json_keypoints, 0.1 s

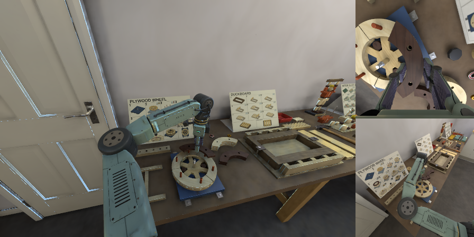R 693 -228 96, 0 1 -100, 87 -50 0, 40. Base. Camera 245 -19 535, 85 -19 -49, -21 -98 0
{"arm": {"points": [693.5, -228.4, 215.7, 667.5, -212.5, 95.8, 719.4, -242.5, 95.6]}, "base": [0.0, 0.0, 0.000]}

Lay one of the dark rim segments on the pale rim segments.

{"arm": {"points": [694.7, -227.6, 214.7, 672.7, -215.2, 94.8, 716.1, -240.3, 94.7]}, "base": [-0.2, 0.1, 0.000]}
